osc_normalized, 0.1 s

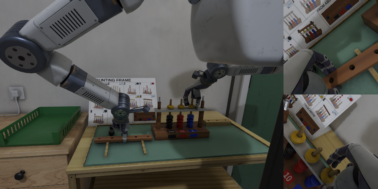R 454 -57 169, 0 0 -100, 94 35 0, 45, tips 15 17 125, 24 77 126, 7 77 125, -10 40 66, -22 39 59. L 402 286 34, 0 0 -100, -100 -1 0, 30, tips 15 -24 124, 24 -69 125, 6 -69 125, -10 -41 66, -21 -39 59. Base. Camera -254 295 411, 96 -13 -25, -13 -99 2

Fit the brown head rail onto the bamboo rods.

[0.000, 0.000, 0.000, 0.000, 0.000, 0.000, 0.05, 0.000, 0.000, 0.000, 0.000, 0.000, 0.000, 0.000, 0.000, 0.000, 0.000, 0.000, 0.000, 0.000, 0.000, 0.000, 0.000, 0.000, 0.000, 0.000, 0.000, 0.000, 0.75, 0.005, -0.035, -0.014, 0.002, 0.017, -0.007, 0.000, 0.016, -0.008, 0.000, 0.000, 0.000, 0.000, 0.000, 0.000, 0.000, 0.000, 0.000]
